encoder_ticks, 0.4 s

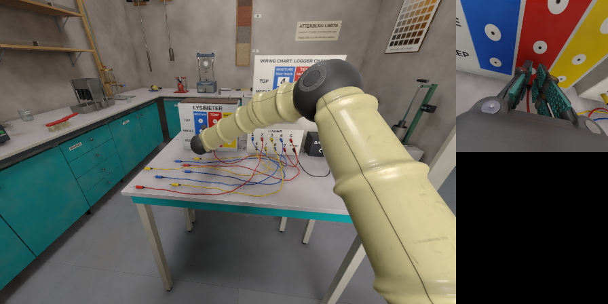R joints 125 -6 42 82 54 53 117, 976 171 934, 93 -5 -36, -6 -100 1, 12. Torso joints 442. Base. Camera 141 9 1318, 88 9 -47, 10 -99 0
3471,1980,2530,2984,2659,2648,3382,12,442,0,0,2048

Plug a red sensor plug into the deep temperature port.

3467,1979,2529,2975,2659,2644,3378,0,442,0,0,2048
